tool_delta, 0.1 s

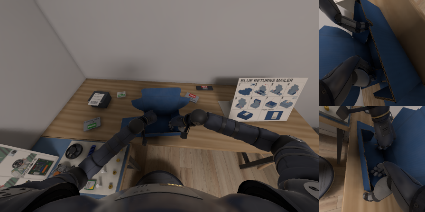R 108 611 280, 14 99 -10, -79 17 58, 65, tips 15 6 125, 21 87 125, 4 85 125, -12 90 121, -28 90 109. L -75 625 376, -33 76 56, -90 -8 -42, 0, tips 17 -43 124, 22 -55 126, 7 -52 125, -12 -48 120, -28 -50 110. Base. Head -1 52. Camera 665, 0 79 61, 100 0 0

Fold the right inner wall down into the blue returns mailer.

R505506500503503518501t500500500i500501500m500502500r500497500l500500501 L507501508499501501500t503462477i497523489m498511494r500502499l500500500 B500500500
